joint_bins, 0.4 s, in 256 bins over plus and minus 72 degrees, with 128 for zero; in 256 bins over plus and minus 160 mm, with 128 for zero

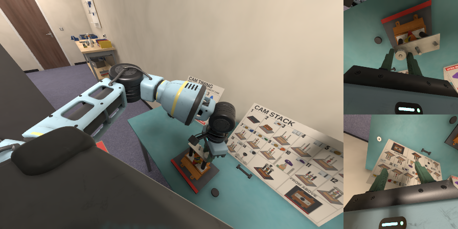R joints 121 58 -99 99 -77 99 -150, 445 -345 319, 0 0 -100, -18 98 0, 70. L joints 105 17 -103 104 93 -78 29, 387 23 164, 1 0 -100, 84 55 0, 34. Torso joints 512. Base. Camera 95 39 596, 68 35 -65, 46 -89 0

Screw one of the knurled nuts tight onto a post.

128 128 128 128 128 128 128 162 129 127 126 127 130 129 214 78 128 128 128 128
